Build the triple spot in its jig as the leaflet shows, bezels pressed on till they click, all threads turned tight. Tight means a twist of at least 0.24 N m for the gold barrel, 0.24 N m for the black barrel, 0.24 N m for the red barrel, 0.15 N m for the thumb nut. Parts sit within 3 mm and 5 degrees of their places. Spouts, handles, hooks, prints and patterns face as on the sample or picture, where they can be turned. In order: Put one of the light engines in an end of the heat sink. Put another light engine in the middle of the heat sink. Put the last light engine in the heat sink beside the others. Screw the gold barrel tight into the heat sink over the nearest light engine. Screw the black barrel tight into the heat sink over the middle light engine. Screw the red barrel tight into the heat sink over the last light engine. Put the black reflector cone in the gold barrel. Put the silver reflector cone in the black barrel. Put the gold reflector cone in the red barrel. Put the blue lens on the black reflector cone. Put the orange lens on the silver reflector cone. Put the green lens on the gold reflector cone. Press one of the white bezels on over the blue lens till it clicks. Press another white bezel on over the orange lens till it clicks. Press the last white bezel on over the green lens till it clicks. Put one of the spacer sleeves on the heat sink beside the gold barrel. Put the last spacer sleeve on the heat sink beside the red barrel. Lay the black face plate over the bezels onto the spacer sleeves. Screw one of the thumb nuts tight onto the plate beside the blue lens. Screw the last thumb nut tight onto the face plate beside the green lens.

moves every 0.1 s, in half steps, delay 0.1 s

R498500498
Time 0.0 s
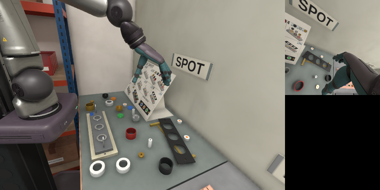C525 R509541366500600500600500510096t515488623i521606624m504606625r487607622l472604602e398464362

B497496505
B491487519
B483474537
B476463554
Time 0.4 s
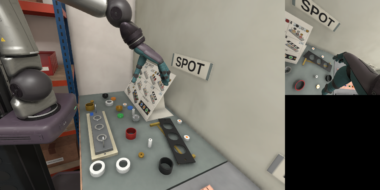C525 R507542368500600500599500515096t515488623i521606624m504606625r487607622l472604602e395464357

B471455564
B470453567
B472455564
B476462554
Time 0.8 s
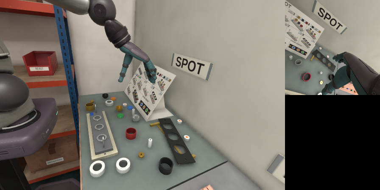C525 R493541368500600500595500533096t515488623i521606624m504606625r487607622l472604602e386464338

B483473540
R501500503 B491487521
hold
hold
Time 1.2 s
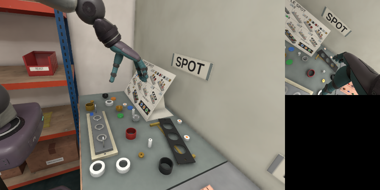C525 R488541367500600500592500540096t515488623i521606624m504606625r487607622l472604602e383464330

hold
hold
hold
R499496497
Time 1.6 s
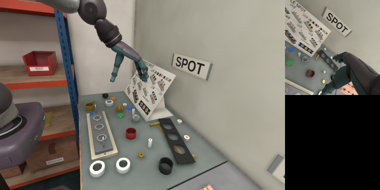C525 R488541368500600500592500540096t515488623i521606624m504606625r487607622l472604602e383464331

R499486497e500486500
R498468499e500470500
R499452497e500454500
R499446497e500448500
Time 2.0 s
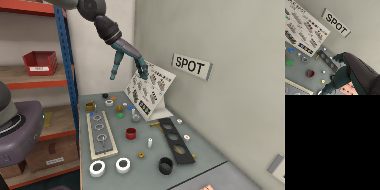C525 R488537368500600500592500540096t515488623i521606624m504606625r487607622l472604602e383460331

R501450498e502446501
R501464498e502460501
hold
R498494499
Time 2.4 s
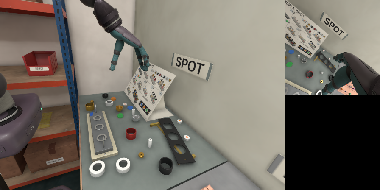C525 R488530368500600500592500540096t515488623i521606624m504606625r487607622l472604602e383453331

hold
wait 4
Ri501500500r500494501l500499500
Ri502500500m501500500r500467498l502482507
Rm502500500r502439474l505451500
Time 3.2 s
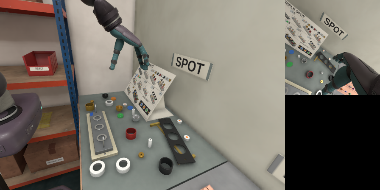C525 R488530368500600500592500540096t515488623i522605624m504606625r487594623l472599605e383453331

Ri502500500m502500500r502447453l507439474
Rr504473453l505459452
Rr502494474l503486463
Rr500499492l500500483
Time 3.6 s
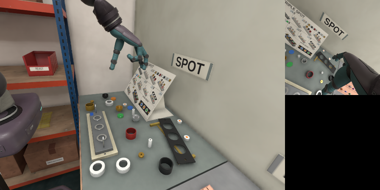C525 R488530368500600500592500540096t515488623i524605624m506606625r490540571l478538565e383453331

Rr500500495l500501494
R499500504500498500500t500510501i500486501m500489500
R497504514500496500500t500512501i500485501m500488500
R495512530500492500500t500513501i500488500m500488500
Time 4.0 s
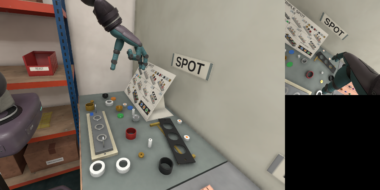C525 R488530369500600500591500540084t515496624i524593626m506597625r490540566l478539559e383453331

R493528547501490498500t500512500i500489500m500488500
R492544557501486498500t500512500i500488500m500488500
R490554562501486498500t500512500i500488500m500488500
R490558562500486500500t500511500i500494500m500488500
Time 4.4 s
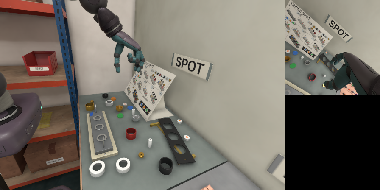C525 R487537378501600500588500547054t515511624i524579626m506582625r490540566l478539559e388453331

R490558560502488501500t500510500i500495500m500495500
R490558560502488501500t500502500i500496500m500495500
R490558560503488499500t500503500m500497500
R490558560501486498500t500506499i499496499m500495499
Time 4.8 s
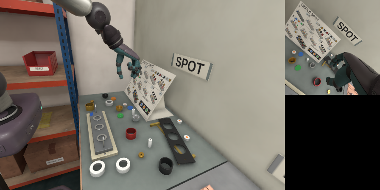C525 R486547389500600500585500553040t515519625i524573626m506574625r490540566l478539559e397453331

R490558560501488498500t500502500i500499500m500499500
R490558560501488498500i500501500
R490558560501490498500
R490558560501490498500
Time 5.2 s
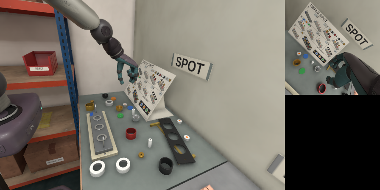C525 R484557400501600500581499559037t515521624i524573625m506573625r490540566l478539559e407455335

R490556560503490499500
R490556560502488501500
R491556559502490501500
R491558559501490498500
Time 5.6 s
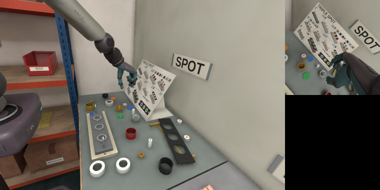C525 R483567410501600501577499564037t515521624i524573625m506573625r490540566l478539559e416458343

R490558560501490498500
R490556560501488498500
R490556560501488498500
R491558559501490498500
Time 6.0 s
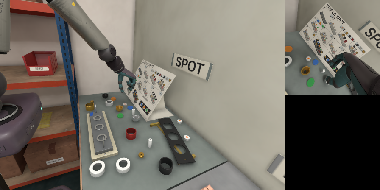C525 R481577421501600501572498569037t515521624i524573625m506573625r490540566l478539559e421462355

R490558560503490499500
R491558559503490499500
R491556559503488499500
R491556559501488498500
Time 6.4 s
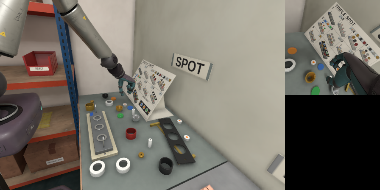C525 R480588432502600502568497573037t515521625i524573625m506573625r490540566l478539559e425468366

R491556559500488500500
R490558560500490500500
R491558559502490501500
R490554556503490499500
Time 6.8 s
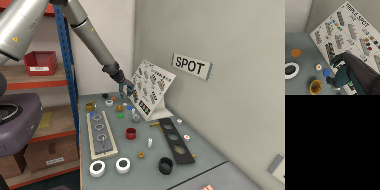C525 R479598443502600502563498578037t515521625i524573625m506573625r490540566l478539559e429476376

R491544546503492499500
R494530532501494498500
R498516516
hold
